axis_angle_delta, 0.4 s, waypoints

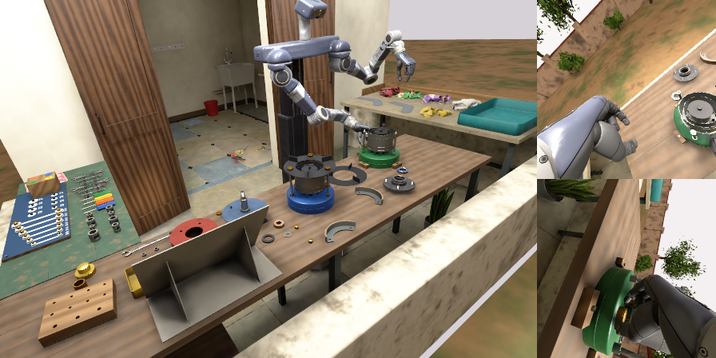R 300 230 73, 67 -47 -58, 57 82 0, 22, tips 15 21 124, 15 72 126, 7 43 74, -10 40 65, -22 40 58. L 369 410 423, 0 0 -100, -100 9 0, 16, tips 15 -25 124, 15 -68 126, 6 -44 75, -10 -40 66, -22 -39 60. Base. Camera 1405 -1134 782, -76 45 -47, 55 83 -9

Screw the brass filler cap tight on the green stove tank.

right position: 0.0 -0.6 0.1; rotation: 0.02 0.00 1.00 13.0; gripper: 2.2; thumb: 0.0 0.0 0.0; index: 0.0 0.0 0.0; middle: 0.0 0.0 0.0; ring: 0.0 0.0 0.0; little: 0.0 -0.1 0.1
left position: 0.0 0.0 0.0; rotation: 0.98 0.14 -0.14 0.1; gripper: 1.6; thumb: 0.0 0.0 0.0; index: 0.0 0.0 0.0; middle: 0.0 0.0 0.0; ring: 0.0 0.0 0.0; little: 0.0 0.0 0.0
